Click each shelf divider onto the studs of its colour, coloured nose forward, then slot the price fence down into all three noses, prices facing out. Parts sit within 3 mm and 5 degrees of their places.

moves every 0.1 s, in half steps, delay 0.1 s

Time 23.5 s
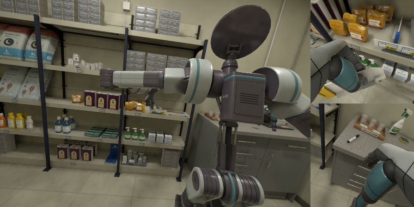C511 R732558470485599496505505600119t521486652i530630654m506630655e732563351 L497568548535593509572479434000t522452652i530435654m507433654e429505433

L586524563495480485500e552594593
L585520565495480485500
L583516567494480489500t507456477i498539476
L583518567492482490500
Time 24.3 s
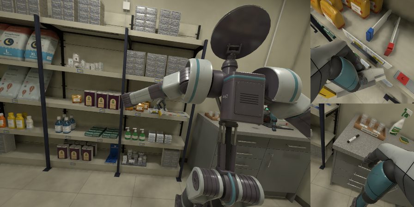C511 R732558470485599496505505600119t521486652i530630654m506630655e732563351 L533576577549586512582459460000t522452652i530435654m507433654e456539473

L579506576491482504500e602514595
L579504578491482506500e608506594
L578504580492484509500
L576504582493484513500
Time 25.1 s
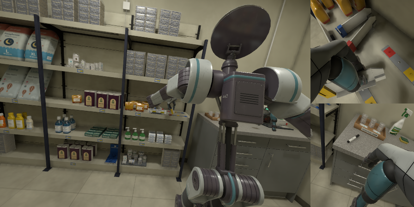C511 R732558470485599496505505600119t521486652i530630654m506630655e732563351 L565579610535593513593467487000t522452652i530435654m507433654e504539510

L572512569508478542500e659454552
L563514555510480543500e658460536
L546508537509484536500e630466521
L530508522509488528500e598478508
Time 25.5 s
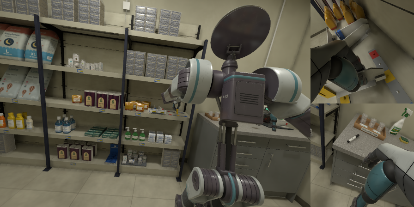C511 R732558470485599496505505600119t521486652i530630654m506630655e732563351 L579581624506598519600494500000t522452652i530435654m507433654e537529521

L510506510e553492502
L501502504e516498499
L495498503502500500500
L498504500
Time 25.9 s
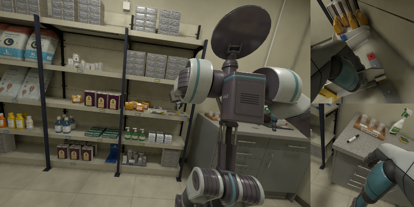C511 R732558470485599496505505600119t521486652i530630654m506630655e732563351 L582582628493597523600506506000t522452652i530435654m507433654e550526522

hold
L495502505500496502500
L488506508500490502500
L491508506
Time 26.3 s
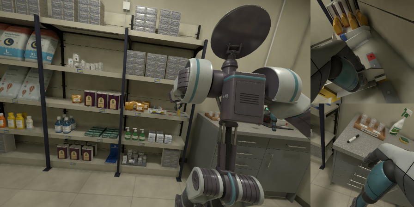C511 R732558470485599496505505600119t521486652i530630654m506630655e732563351 L582582628492597523600506507000t522452652i530435654m507433654e551526522

L495510503500496500500
L498514502
L498514500
L500518500
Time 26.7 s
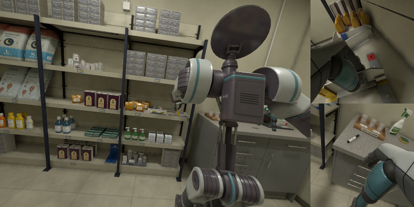C511 R732558470485599496505505600119t521486652i530630654m506630655e732563351 L580585629491597523599507511000t522452652i530435654m507433654e554526522

L500526500
L500532500
L500544500
L500554502t507452472i498534480m500516491
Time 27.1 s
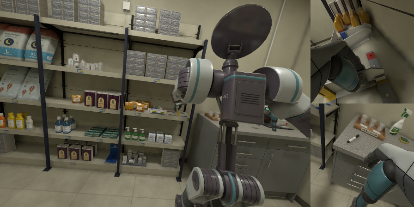C511 R732558470485599496505504600119t521486652i530630654m506630655e732563351 L580586629491597524599507511000t522452652i530435654m507433654e556527522

L498560502
L498560502
L498556502
L498540502
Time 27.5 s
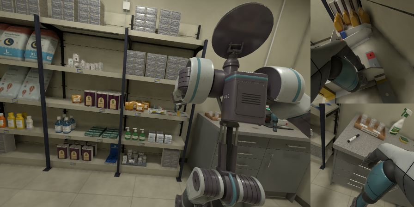C511 R732559469485599496505504600119t521486652i530630654m506630655e731563350 L581587629491596525599507511000t522451652i530435654m502433653e557527521

L498522502
L498510502
L498500502
L498498502
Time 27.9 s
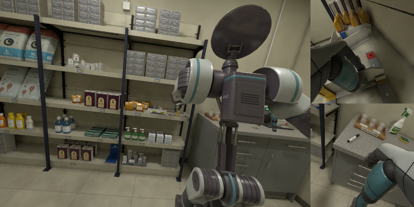C511 R732559470485599496505505600119t521486652i530630654m506630655e732563351 L581587629491597524599507511000t522451652i530435654m502433654e555528522

hold
hold
hold
L498502500t506463482i498526487m504513493
